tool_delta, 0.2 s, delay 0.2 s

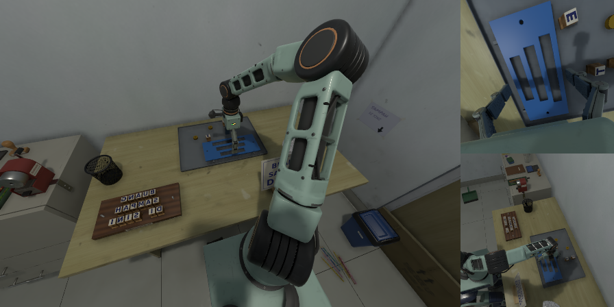R 2 556 556, 0 100 0, -25 0 97, 128. Base. Camera 604, 0 76 65, 100 0 0

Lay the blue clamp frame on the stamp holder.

R500500504500500500510 B500500500
